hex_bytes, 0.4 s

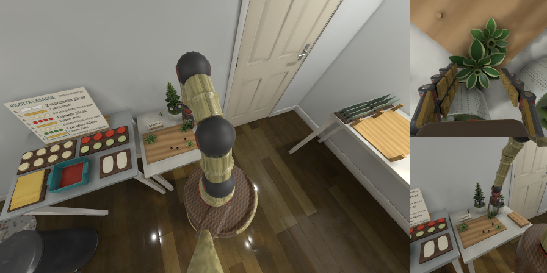R -128 900 662, -9 98 17, -91 -15 38, 73. Base. Camera 959, 0 86 51, 100 0 0

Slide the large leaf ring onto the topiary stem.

98E87C68E8D16FD8F386C800800800
